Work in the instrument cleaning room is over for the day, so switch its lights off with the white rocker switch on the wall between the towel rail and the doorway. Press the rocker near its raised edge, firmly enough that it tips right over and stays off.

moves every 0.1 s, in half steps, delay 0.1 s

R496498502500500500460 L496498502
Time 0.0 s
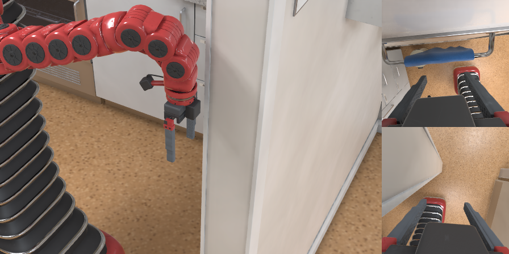C540 R495746527500600500451500413080e447679540 L542739640500600500451500413080e500677666

R499504492498500495460
R501512482493500490460
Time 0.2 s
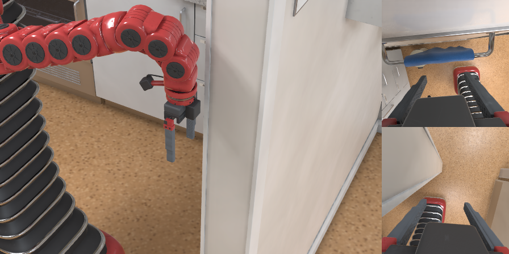C540 R495746527500600500451500413080e447679541 L542739640500600500451500413080e500677666

R505524467487500480460
R509536461484500472460e450566485 Le504498494
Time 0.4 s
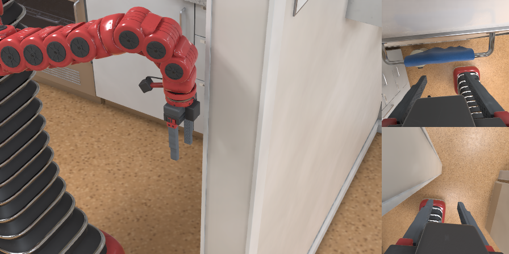C540 R495747525503600498451500413044e446680540 L542739640500600500451500413080e500677666

R510536463482500469460e443578490 L497496499e504500494
R512526473485498470500e450574500 Le504496494
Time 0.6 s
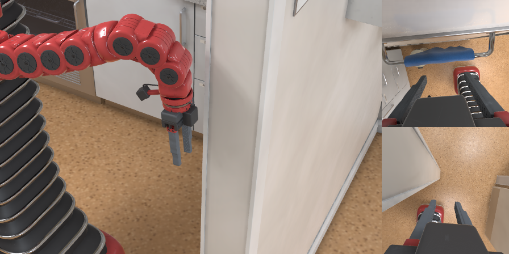C540 R496750522509599493451499413031e442685539 L542739640500600500451500413080e500677666

R513516485485496471500e463578514
R513510490487496475500e483590531
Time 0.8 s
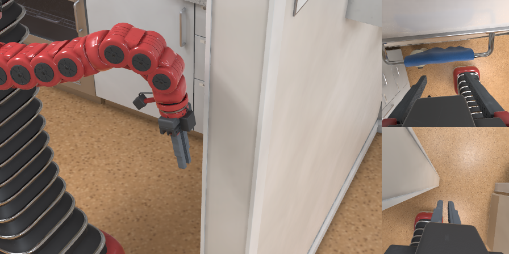C540 R497752520517598489452499412003e438691538 L542739640500600500451500413080e500677666

R522494495486494473500e506600559 L496498502
R515494494489496474500e526608585
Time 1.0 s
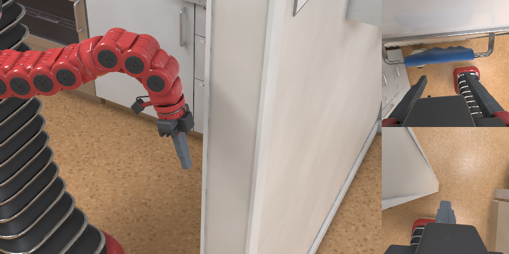C540 R499753519525596486453499412000e436697540 L542739640500600500451500413080e500677666

R500506496490500478500e532600599
R488518499492502482500
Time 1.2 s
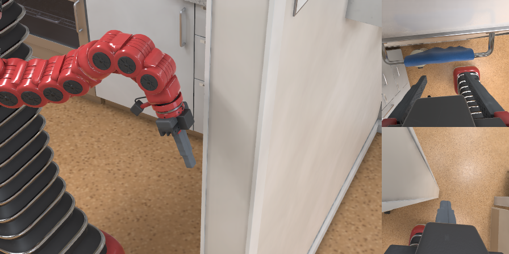C540 R501751519533593483455500411000e437705546 L542739640500600500451500413080e500677666

R485520505489502481500
R484510514484500474500
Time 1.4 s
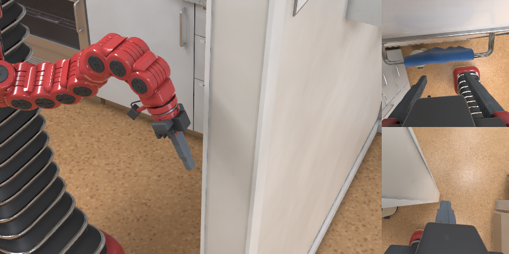C540 R500753519537591482454501411000e438712554 L542739640500600500451500413080e500677666

R478504525480500469500
R467506545481500471500e511556650 L498498501
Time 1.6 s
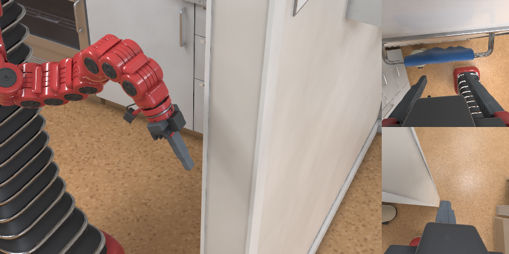C540 R500753519545587479455502411000e439717562 L542739640500600500451500413080e500677666

R463508564482500473500e504558644 Le502494495
R468502586483498477500e496556641 Le502494495
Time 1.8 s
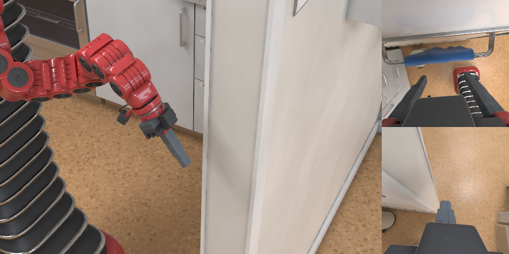C540 R498754523553582476455502411000e440721574 L542739640500600500451500413080e500677666

R476498604482498479500
R497492619486498482500
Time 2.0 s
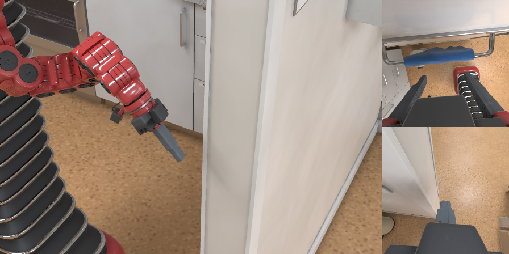C540 R495754527557578473455502410000e440725585 L542739640500600500451500413080e500677666

R517492628490498487500
R539494634492498492500
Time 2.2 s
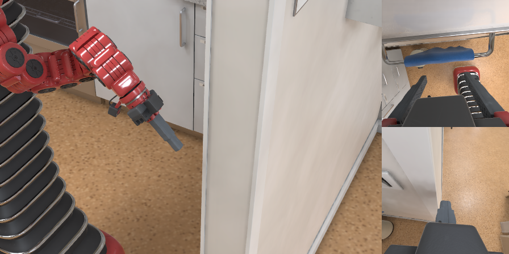C540 R494753536562573471456501410000e438728596 L542739640500600500451500413080e500676666

R556492633493496494500
R563492625
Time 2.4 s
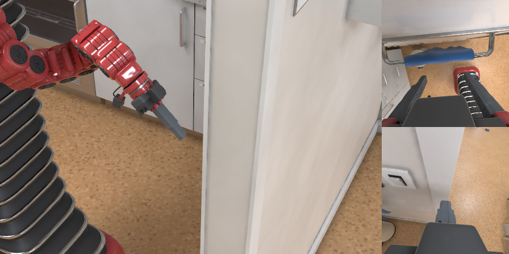C540 R497753549564570470457500410000e436729606 L542739640500600500451500413080e500676666

R563494614498496496500
R553494592498498496500e499514548
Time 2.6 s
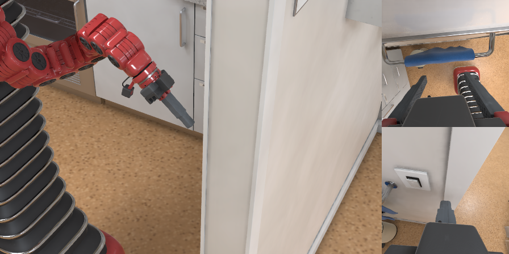C540 R503753559565569469458500409000e435730614 L542739640500600500451500413080e500676666

R542496571500498496500e500514530
R526498545
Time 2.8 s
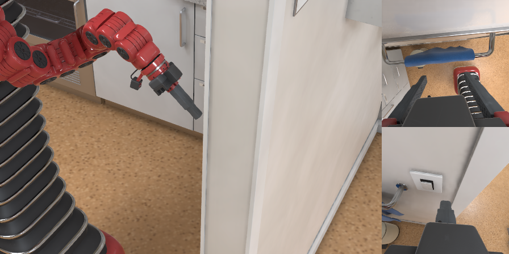C540 R506753565566569469458500409000e435731619 L542739640500600500451500413080e500676666

R513498525
hold
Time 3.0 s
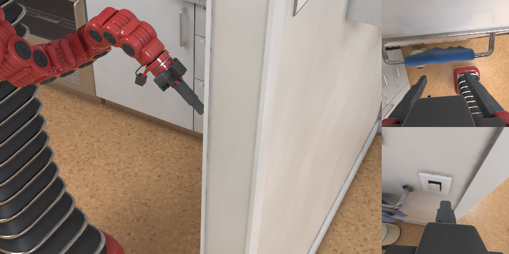C540 R509753570566568470458500409000e435732621 L542739640500600500451500413080e500677666

hold
hold
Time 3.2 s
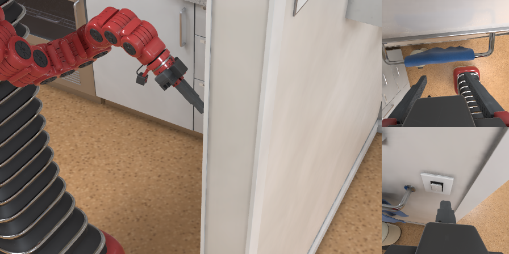C540 R510753571567568470459500409000e435732622 L542739640500600500451500413080e500677666

hold
hold
R495496498
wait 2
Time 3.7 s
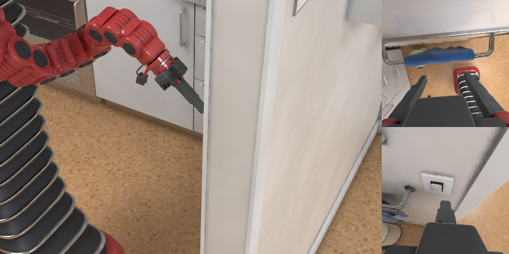C540 R510753571567568470459500409000e435732622 L542739640500600500451500413080e500677666

R495496498
hold
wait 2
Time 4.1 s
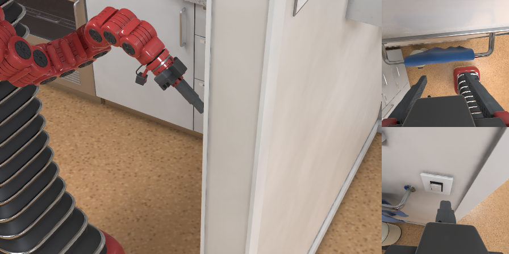C540 R509752571567568470459500409000e435732622 L542739640500600500451500413080e500677666

R509506505
R524512509
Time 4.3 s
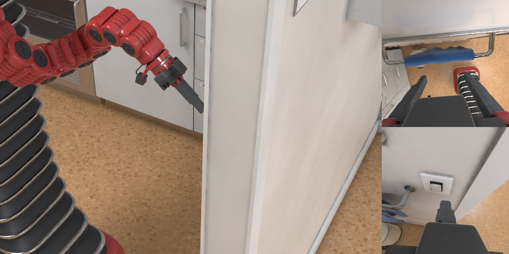C540 R509752571567568470459500409000e435732622 L542739640500600500451500413080e500677666

R538520512
R544522511
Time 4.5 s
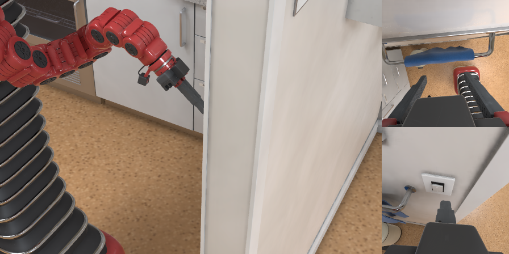C540 R512754571567568470459500409000e435732621 L542739640500600500451500413080e500677666

R545522509
R544518505
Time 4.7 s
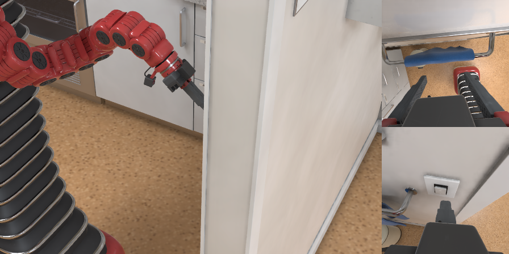C540 R516756572566568470458500409000e436733620 L542739640500600500451500413080e500677666

R538512501
R531504495
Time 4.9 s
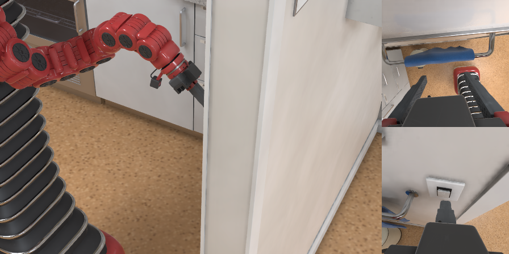C540 R519757573566568469458500409000e438734619 L542739640500600500451500413080e500677666

R522500490
R516500491
